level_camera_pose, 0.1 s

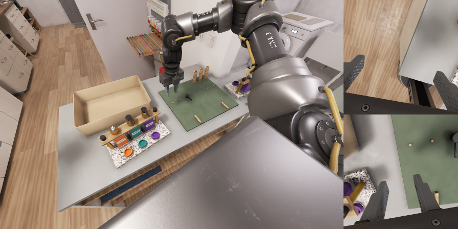R 0 455 494, 0 100 -1, 84 1 54, 40. L -561 337 117, 0 100 0, 83 0 56, 110. Base. Head -34 53. Camera 605, 0 80 60, 100 0 0
R500614374500600499584501554040 L360584279500600500583500556110 B500500500 E500500

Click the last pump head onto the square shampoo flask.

R510621383500600500585500552040
